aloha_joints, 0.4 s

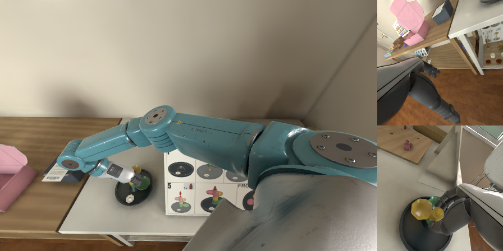R joints 81 -2 -104 49 91 -103 -149, 480 -99 82, 20 -14 -97, -88 -46 -11, 35, tips 16 22 124, 24 72 125, 6 72 125. L joints -38 33 11 144 19 -66 22, 265 312 65, -6 0 -100, -100 0 6, 96, tips 15 12 123, 21 -106 124, 4 -106 125. Torso joints 336. Base. Head -45 42. Camera 117 -60 619, 52 -53 -67, -71 -70 0
[-0.661, 0.573, 0.191, 2.507, 0.332, -1.150, 0.385, 1.00, 0.015, 0.012, 0.123, 0.021, -0.106, 0.124, 0.004, -0.106, 0.125, 1.421, -0.031, -1.807, 0.860, 1.584, -1.799, -2.609, 0.36, 0.016, 0.022, 0.124, 0.024, 0.072, 0.125, 0.006, 0.072, 0.125, 0.336, 0.000, 0.000, 0.000, -0.791, 0.729]

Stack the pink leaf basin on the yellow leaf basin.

[-0.660, 0.573, 0.190, 2.507, 0.331, -1.151, 0.385, 1.00, 0.015, 0.012, 0.123, 0.021, -0.106, 0.124, 0.004, -0.106, 0.125, 1.518, 0.056, -1.744, 0.994, 1.615, -1.890, -2.577, 0.43, 0.016, 0.019, 0.124, 0.024, 0.074, 0.125, 0.007, 0.075, 0.125, 0.336, 0.000, 0.000, 0.000, -0.789, 0.729]
